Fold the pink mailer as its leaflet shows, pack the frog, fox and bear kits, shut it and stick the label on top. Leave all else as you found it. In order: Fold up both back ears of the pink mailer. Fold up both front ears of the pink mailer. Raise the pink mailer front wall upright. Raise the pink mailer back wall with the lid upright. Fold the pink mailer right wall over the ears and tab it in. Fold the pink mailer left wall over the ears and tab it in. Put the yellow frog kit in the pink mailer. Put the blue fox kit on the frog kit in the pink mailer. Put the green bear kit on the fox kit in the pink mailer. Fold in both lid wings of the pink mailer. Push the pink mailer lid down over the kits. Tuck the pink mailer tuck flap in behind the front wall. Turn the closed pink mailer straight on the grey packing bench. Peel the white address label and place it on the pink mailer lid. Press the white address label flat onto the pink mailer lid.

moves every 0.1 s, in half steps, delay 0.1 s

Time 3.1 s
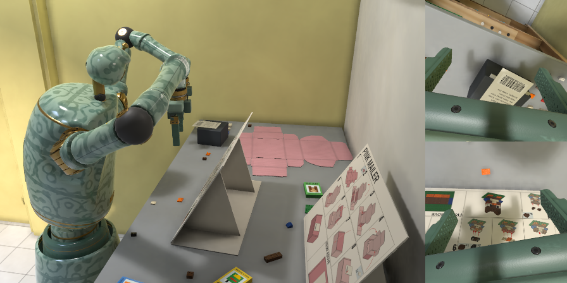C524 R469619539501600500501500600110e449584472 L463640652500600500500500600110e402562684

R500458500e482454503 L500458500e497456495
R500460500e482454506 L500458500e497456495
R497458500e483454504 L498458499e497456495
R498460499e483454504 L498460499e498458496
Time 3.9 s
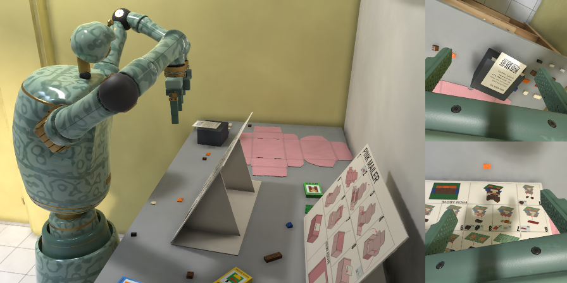C524 R469601539501600500501500600110e441564474 L463622652500600500500500600110e401543681

R500458500e485452509 L500456500e497456495
R500458500e486454507 L500458500e499458494
R500460500500500500500e488456505 L500462500e501460496
R500458500e486454507 L500458500e499458494
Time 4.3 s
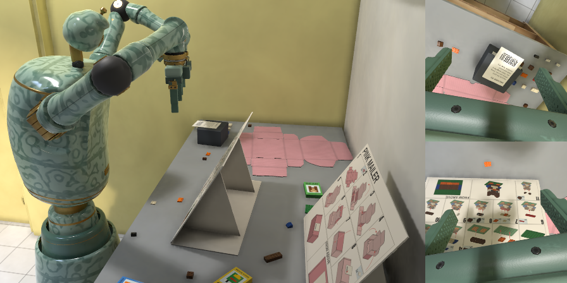C524 R469593539501600500501500600110e438554476 L463614652500600500500500600110e401534680

R500458500e486454507 L500458500e501458496
R500464500500500500500e488456505 L500464500499500502500e503462497
R501472498e491460505 L501470498e505464497
R501484498e495474503 L501482498e506474499
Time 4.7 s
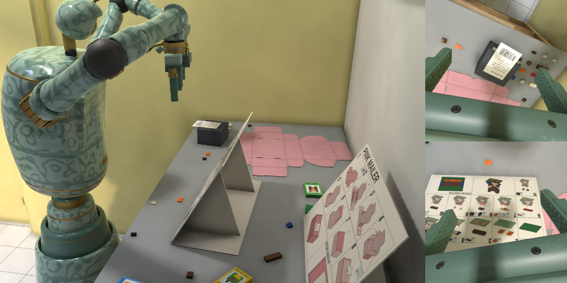C524 R469584539501600500501500600110e435544477 L463605652500600500500500600110e401525679

R500492500500500500500e497486503
R500498500
hold
R500496500500500500500
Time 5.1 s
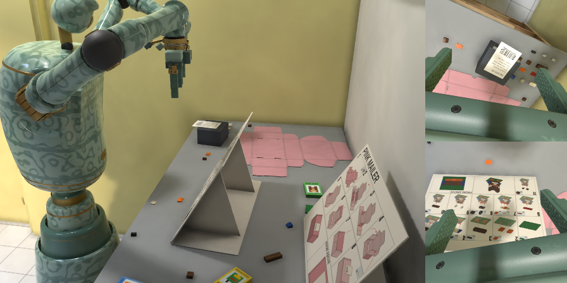C524 R470583539500600500501500600110e435541477 L464603652499600500500500600110e402522679

hold
R497498500
L499498504
L501494514500498497500
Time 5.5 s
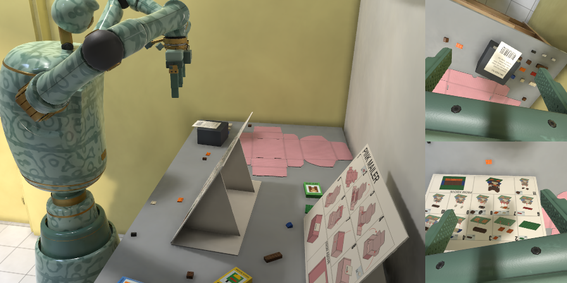C524 R470582539500600500501500600110e435540478 L464603652499600500500500600110e402522679

L502490525502494494500
L501486540502490491500
L501482552503486487500e460512532
L499482564500482484500e451522540
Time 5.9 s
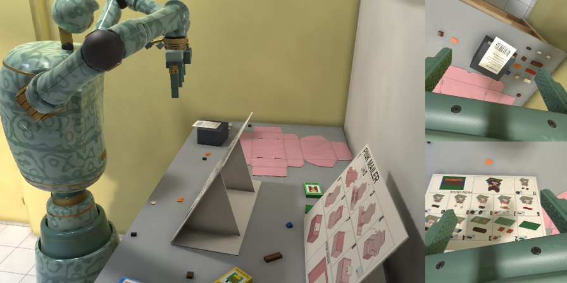C524 R470582539500600500501500600110e435541477 L464602657503600501496499600110e398522681

L496482574501480483500e444526542
L494486580500480482500e442534545
L494490583498478480500e439544548
L492498582498478480500e441556550
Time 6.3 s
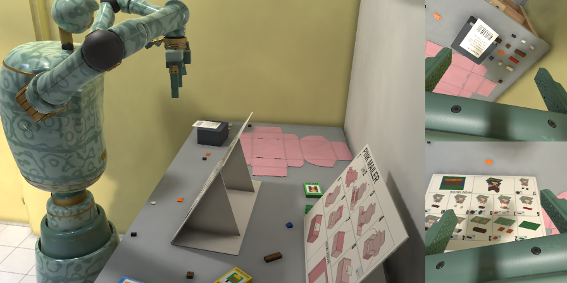C524 R470582539500600500501500600110e435540477 L463598672515599502482501598110e386528691

L493508577497478479500e445568551
L499518567497480479500e454578550
L507528555497482479500e467588546
L517534540494484479500e481598542
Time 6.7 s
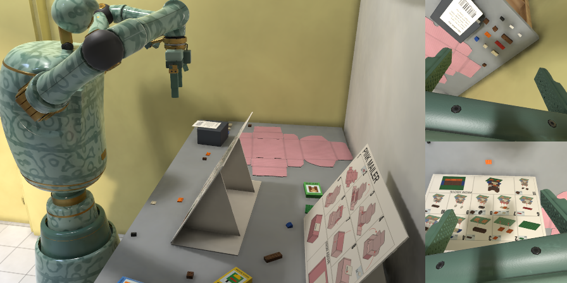C524 R470582539500600500501500600110e435540477 L462600688530595502468508594110e375543702

L529536521494488479500e499604536
L544534500495494481500e516598528
L558528480497498479500e535596521
L570518462499502476500e551588514
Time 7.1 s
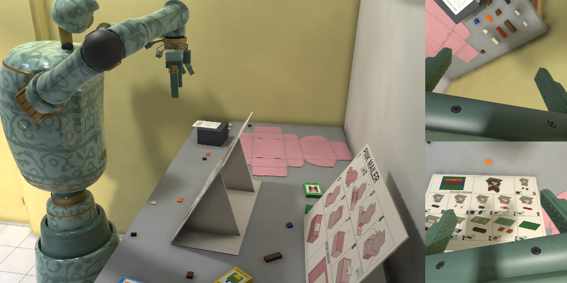C524 R470582539500600500501500600110e435541477 L469608693544590501462518591110e374564709

L578504443502506476500
L584490427505508475500e581560497
L586472418507510472500e585542488
L584452408511512470500e588522482
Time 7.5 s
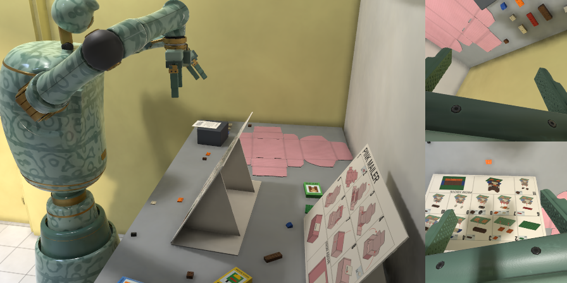C524 R470582539500600500502500600110e435540477 L485610682558581500469523592110e388581710

L576440402514514470500e591508474
L569428401515514469500e588494469
L556424404515514469500e576482467
L545418405515512469500e570472465
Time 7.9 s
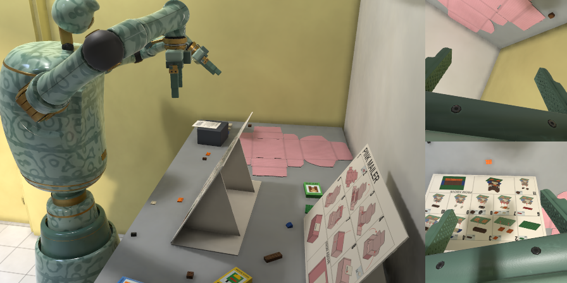C524 R470582539500600500501500600110e435541478 L503598661574567501483519597110e408583705

L535418410515512469500e558464467
L526424418516510471500e550460468
L517430429514508473500e541462469
L510438441513508477500e534470471
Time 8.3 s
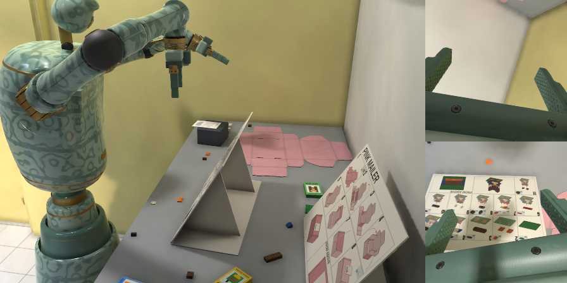C524 R470582539500600500502500600110e435540478 L511581642587549501494509599110e421576697

L505448450511508480500e526472475
L502460463507504485500e517476483
L501474477505502491500e509480489
L499486489504502495500
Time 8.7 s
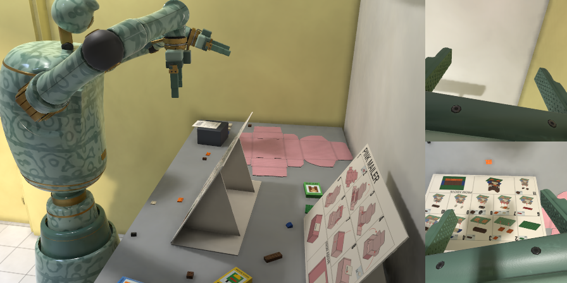C524 R470582539500600500501500600110e435540478 L513570631593536500499501600110e427569692

hold
hold
L500500500
hold
hold
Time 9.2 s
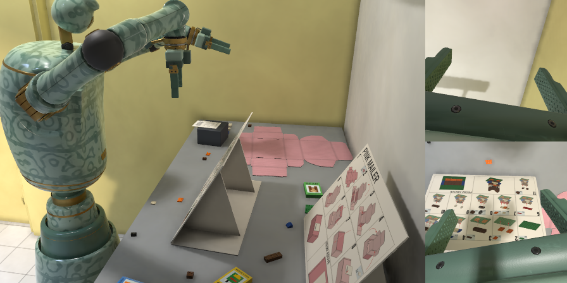C524 R470582539500600500501500600110e435540477 L513568629594534500500500600110e428568691

R496502502503500503500
R491508508511500506500
R486514517518502510500
R481516523526504516500
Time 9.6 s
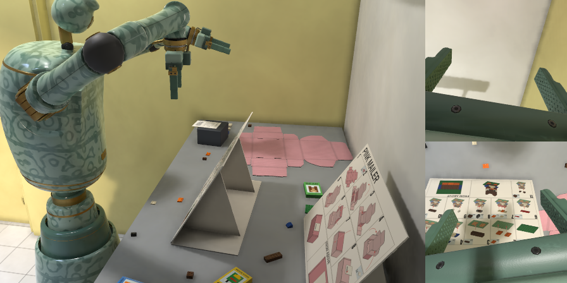C524 R469584540497600505502495600110e435542476 L513568629594534500500500600110e428568691

R473516527535506521500
R466514532542508524500e503558461
R463508532547512531500e499564457
R460498532553518536500
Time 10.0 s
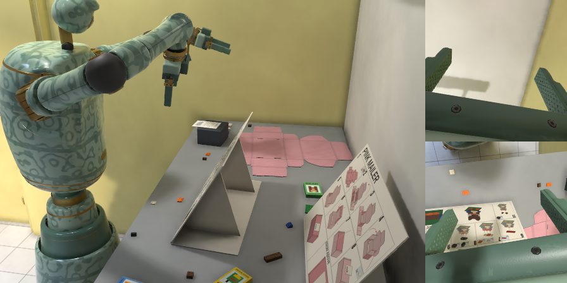C524 R463587546482593531509470595110e437552470 L514569629594534500500500600110e428568691

R461484528558524543500
R466468519560530550500
R475454508560534552500
R485444493559540557500e451588444
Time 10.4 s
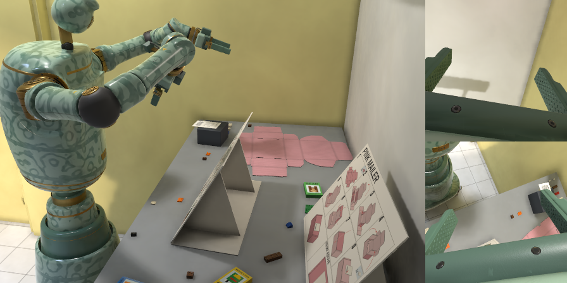C524 R456582551467563570540442571110e434569460 L514568629594534500500500600110e428568691

R496436476559544564500e439586445
R509432461555544569500e430572447
R520434447551544570500e423554452
R529438436548544574500e413542454
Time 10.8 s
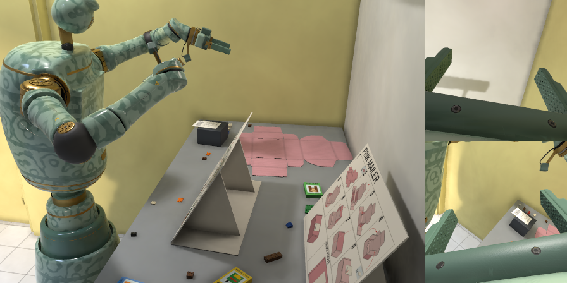C524 R456569545476513596583451527110e422586448 L514569629594534500500500600110e428568691

R542454431542546571500e415524461
R562482434532552568500e419512467
R578512443523556560500e431502474
R580530444515556554500e443492481
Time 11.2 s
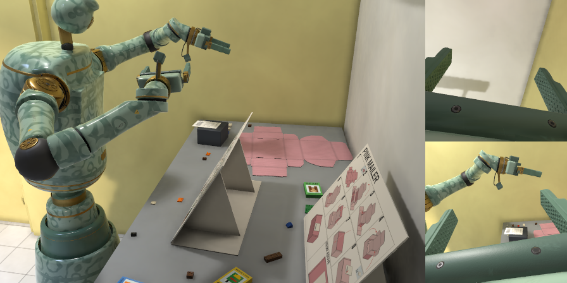C524 R467563531514483598599497485110e404592439 L513568629594534500500500600110e428568691

R574538442512554549500e450486485
R562540440511550543500e453484487
R550540443511544537500
R540536448509538530500
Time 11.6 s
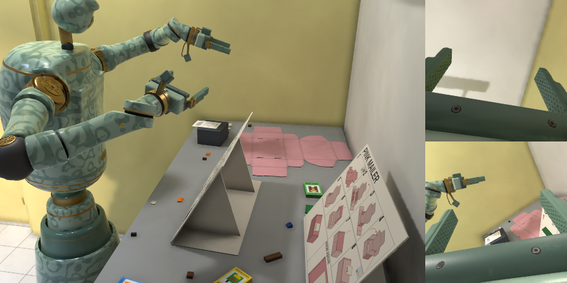C524 R482571519555486583581532451110e392589436 L513568629594534500500500600110e428568691

R531534453507534526500
R522528461506528521500
R514520470504522517500
R509514479502514510500
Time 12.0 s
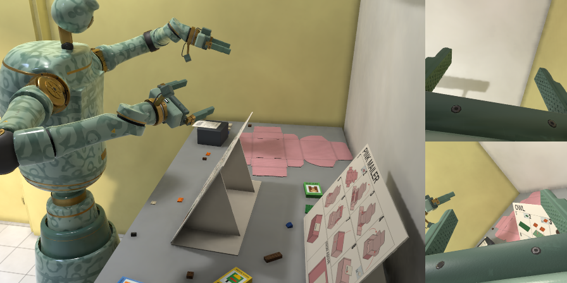C524 R489578509574494567561548437110e387585434 L513568629594534500500500600110e428568691

R505506488501508506500
hold
hold
hold
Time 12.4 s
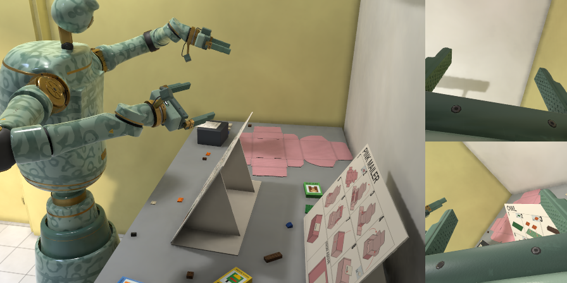C524 R490579507578497563555551434110e385583434 L513568629594534500500500600110e428568691

hold
hold
hold
R499498502
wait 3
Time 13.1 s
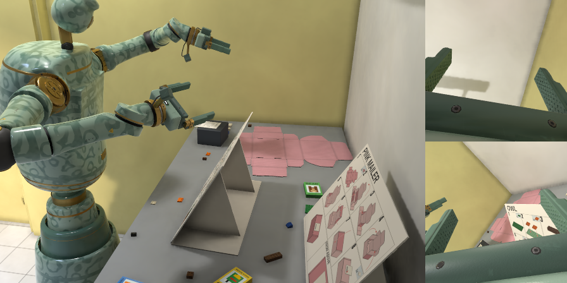C524 R490579507578497563556551434110e386583434 L513568629594534500500500600110e428568691

hold
R501498498504500501500
R505498497509502505500
R509498495517506511500
R515496494527510517500
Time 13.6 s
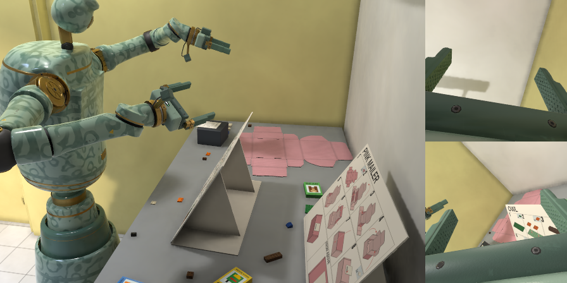C524 R490579507578496563554554436110e386584434 L513568629594534500500500600110e428568691

R520498491536512522500
R526500490544512528500e516518503
R529500490551514532500e520512504
R533500491557516534500e526516506
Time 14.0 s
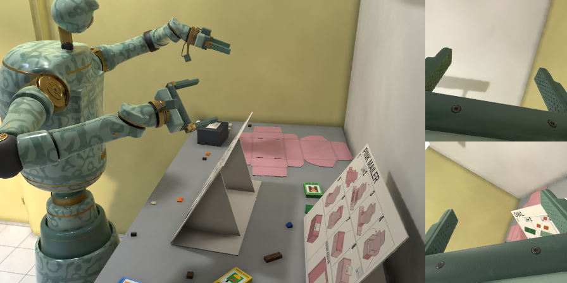C524 R494579505583494555539577449110e388588435 L513568629594534500500500600110e428568691

R535504495565516538500e532520508
R535508498571516540500e538518511
R534512502574518543500e539516512
R533516507577518545500e544514516
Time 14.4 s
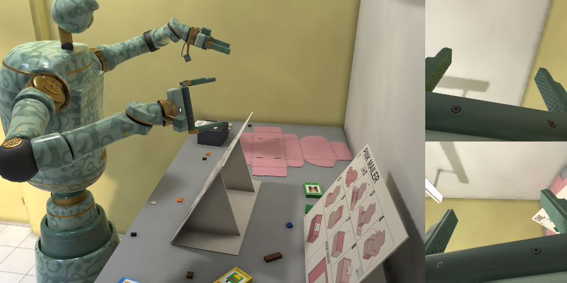C524 R502580504590495542511599489110e395591437 L513568629594534500500500600110e428568691

R530518514577518542500e548504517
R529520519577520542500e552504519
R523520522572520541500e550498521
R518520525571522540500e552490522
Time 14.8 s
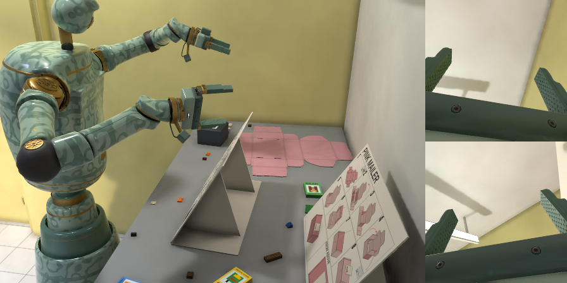C524 R509584506596504529482588544110e405593440 L513568629594534500500500600110e428568691

R514518527564524535500e550484521
R511516527559524533500e549482525
R507514526552524528500e545478524
R502510523548526524500e541476523
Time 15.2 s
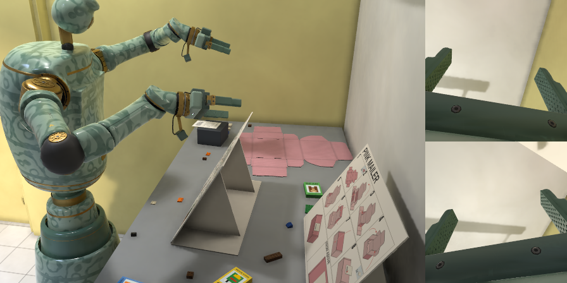C524 R513588512596519519474549583110e416590445 L514568629594534500500500600110e428568691

R500508518542526522500e539474525
R499504514536524516500e532472521
R498502512530522511500e526474516
R497500510524520509500e523476516
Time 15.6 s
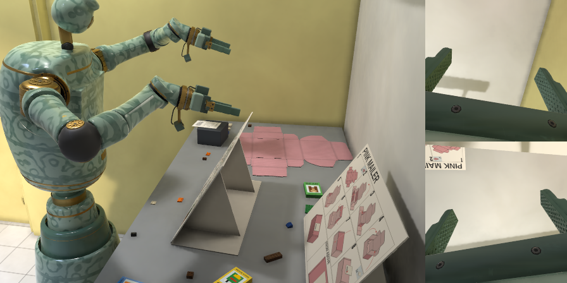C524 R513590516595529508486517598110e424585450 L514569629594534500500500600110e428568691

R496500507518516507500e520480517
R496498505515512504500e512484510
R496498502510510503500
hold
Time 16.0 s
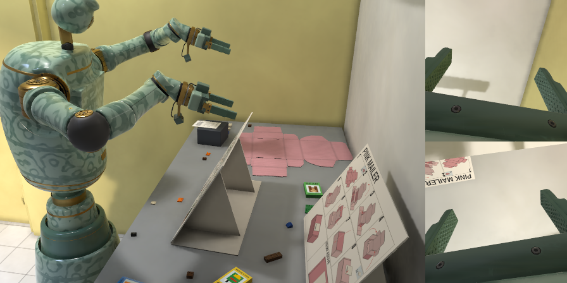C524 R513590518594533501498502600110e428581453 L513569629594534500500500600110e428568691

hold
hold
Le506518499
Le514542496
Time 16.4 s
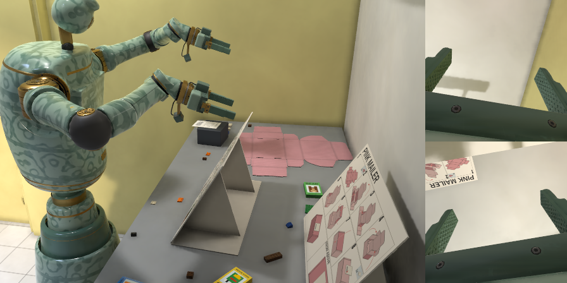C524 R513590518594534500500500600110e429580454 L513568629594534500500500600110e428568691

L500498500e521554487
R500498500 Le524560481
Le523568478
Le525572469
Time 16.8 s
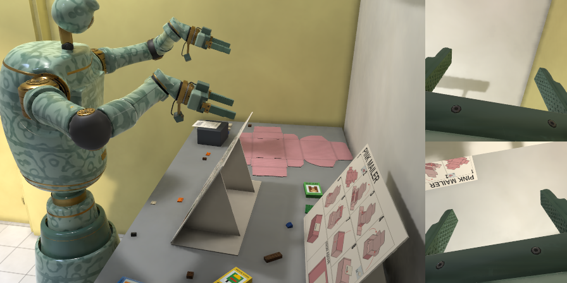C524 R513590518594534500500500600110e429580454 L513568629594534499501500600110e432579689

Le525572464
L499498502500500497500e524572458
Le525572448
Le525570438
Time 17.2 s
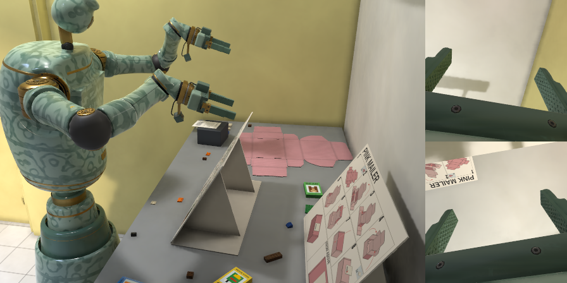C524 R513590518594534500500500600110e429580454 L513568629594534499501500600110e437594682

L500496500501498498500e524566427
Le523564415
L500498500e518558409
L500498503e516552402
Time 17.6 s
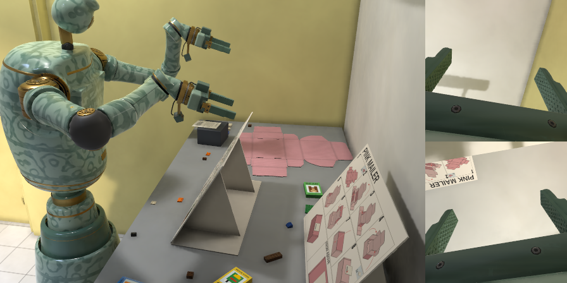C524 R513590518594534500500500600110e429580454 L513568629594534499501500600110e442609666

Le513542396
L500498500e508530405
L498498499e503514446
hold
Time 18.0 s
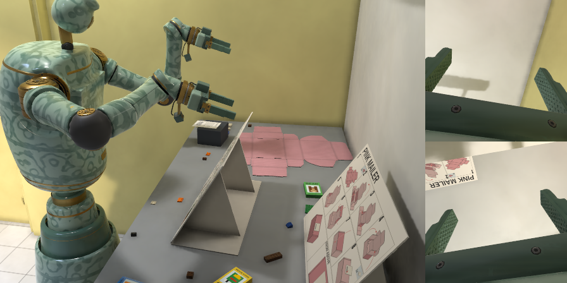C524 R513590518594534500500500600110e429580454 L514569630594534499501500600110e444618646

L498496499498498499500
hold
hold
Re502512501
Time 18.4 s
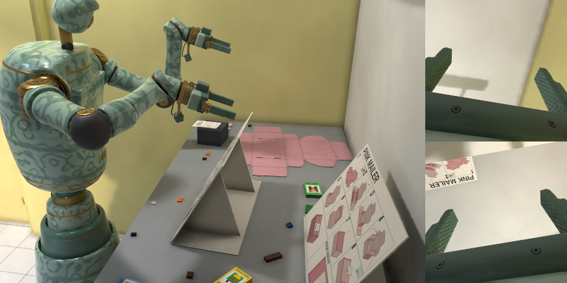C524 R513590518594534500500500600110e429580454 L513568629594534499500500600110e445618643

Re503538505
Re505562509
Re506570515
Re506576521
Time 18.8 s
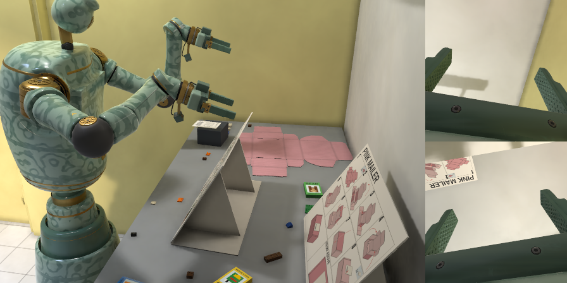C524 R513590518594534500500500600110e430587455 L513568629594534499500500600110e445618643

R500496500501502498500e506576528
R498498499e505578535
R498498499e503580541
Re504582552
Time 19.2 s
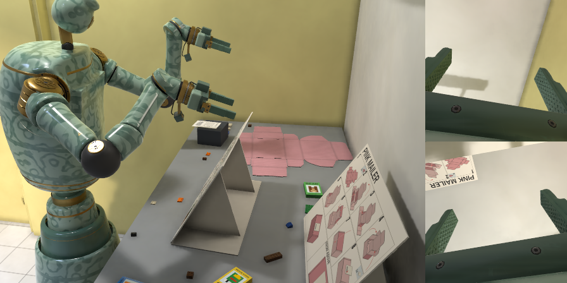C524 R513590518594534500500500600110e431603461 L513568629594534499500500600110e445618643

R501498498e503580559
R500498497e502578569
Re501574581
R498498499e500568591
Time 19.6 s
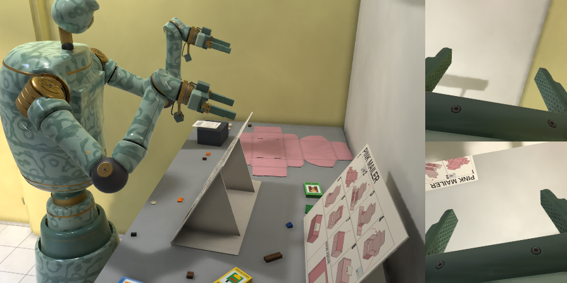C524 R513590518594534500500500600110e431620473 L513568629594534499500500600110e445618643

R498498499500502500500e498558597
Re497548601
R499498502e496540606
R499500502e496526580
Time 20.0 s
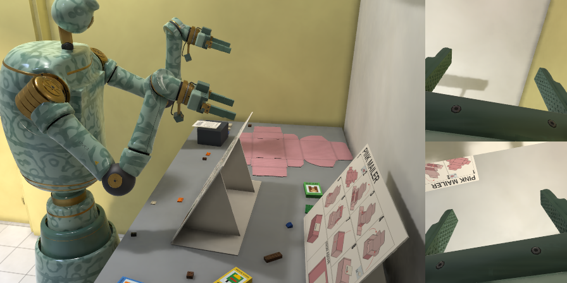C524 R513590518594534500500500600110e431633493 L514568629594534500500500600110e445618643

Re498510537
hold
hold
hold
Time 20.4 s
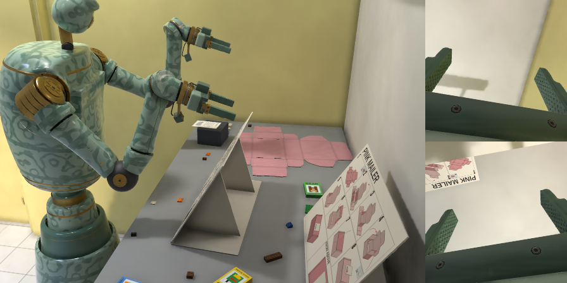C524 R513590518594534500500500600110e430636503 L513568629594534499500500600110e445618643

hold
B502503500
B505508500
B508513501
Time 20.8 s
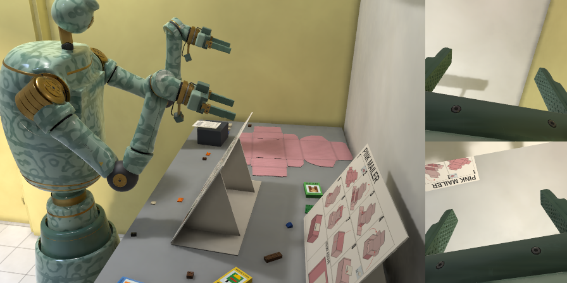C524 R513590518594534500500500600110e431636504 L514568629594534500500500600110e445618644

B512518501
B515523501
B517527501
B520531501
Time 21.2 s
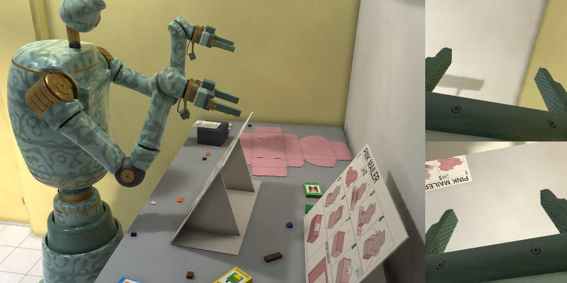C524 R518590526594534500500500600110e436636511 L518568637594534500500500600110e450618651

B522534501
B523537501
B524538502
B525538502
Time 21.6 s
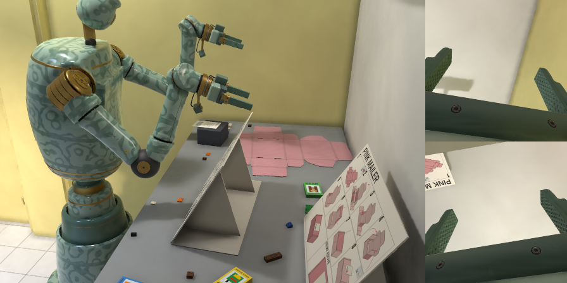C524 R527590541594534501499500600110e445636526 L528568652594534500500500600110e459618666

B525539502
B524538501
B523537501
B521534501
